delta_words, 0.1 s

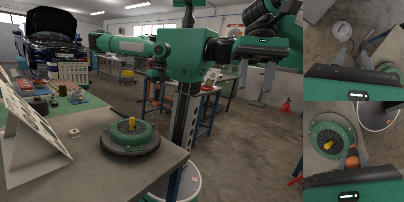R 42 208 699, -2 100 0, 83 1 56, 29. L 262 61 362, -12 88 -46, -97 0 26, 45. Base. Camera 445, 3 33 94, 100 -9 0

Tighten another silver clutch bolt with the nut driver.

R right 1 cw 7 close 29 L right 0 B500500500
